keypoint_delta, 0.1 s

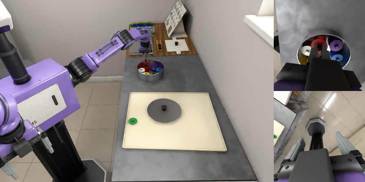R -328 488 292, 0 100 0, -67 0 -74, 94. L 25 760 1274, 0 100 0, 100 0 10, 14. Base. Camera 857, -4 64 77, 100 6 0

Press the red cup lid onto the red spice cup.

R500500500 L500528501488500498515500500 B500500500
